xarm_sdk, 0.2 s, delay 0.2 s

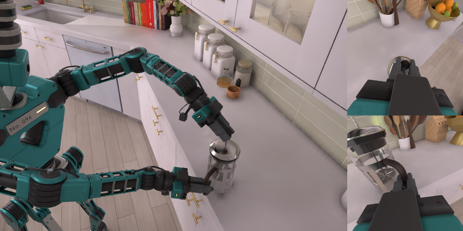R 695 147 95, 88 43 -21, 44 -90 -1, 14. L 714 241 268, 77 -9 -63, -11 -99 2, 24. Camera 819 -361 814, -35 70 -62, 90 44 0
right.set_servo_cartesian([694.5, 147.0, 95.5, -177.3, -78.0, 23.3])
right.set_gripper_position(129)
left.set_servo_cartesian([713.5, 240.7, 268.5, 178.5, -51.1, -4.9])
left.set_gripper_position(220)

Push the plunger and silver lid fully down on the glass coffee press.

right.set_servo_cartesian([694.5, 146.9, 95.6, -178.1, -78.0, 24.0])
right.set_gripper_position(7)
left.set_servo_cartesian([713.7, 240.4, 252.3, 178.8, -51.0, -5.1])
left.set_gripper_position(1)
